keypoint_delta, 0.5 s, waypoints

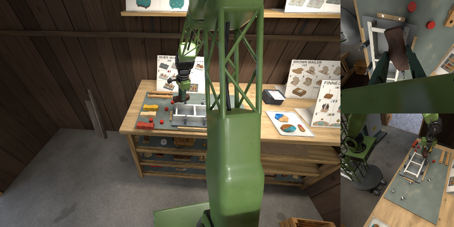R 74 536 743, -1 100 0, -33 0 94, 41. Base. Camera 1534, 0 67 74, 100 0 0

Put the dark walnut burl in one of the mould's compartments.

R530535481478499505526499493 B500500500
